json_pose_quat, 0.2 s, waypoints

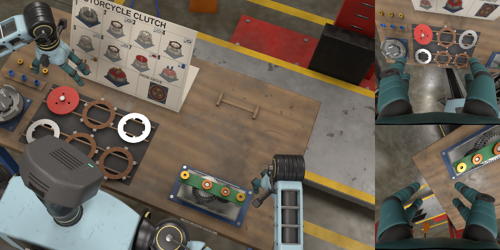R 299 -454 173, 1 1 -100, 52 85 1, 63, tips 19 -40 131, 19 40 131, -19 40 131, -19 -40 131. L 432 199 308, 0 0 -100, 0 -100 0, 112, tips 19 66 131, 19 -66 131, -19 -66 131, -19 66 131. Base. Camera -175 -340 1466, 43 12 -90, 29 -96 1
{"right": {"position": [0.299, -0.454, 0.173], "rotation": [0.003, 0.273, 0.962, 0.006], "gripper": 0.063, "thumb": [0.019, -0.040, 0.131], "index": [0.019, 0.040, 0.131], "middle": [-0.019, 0.040, 0.131], "ring": [-0.019, -0.040, 0.131]}, "left": {"position": [0.432, 0.199, 0.308], "rotation": [0.001, 1.000, 0.001, 0.001], "gripper": 0.112, "thumb": [0.019, 0.066, 0.131], "index": [0.019, -0.066, 0.131], "middle": [-0.019, -0.066, 0.131], "ring": [-0.019, 0.066, 0.131]}, "base": [0.000, 0.000, 0.000]}

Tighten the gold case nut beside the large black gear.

{"right": {"position": [0.289, -0.485, 0.189], "rotation": [0.001, 0.274, 0.962, 0.002], "gripper": 0.064}, "left": {"position": [0.433, 0.199, 0.308]}}
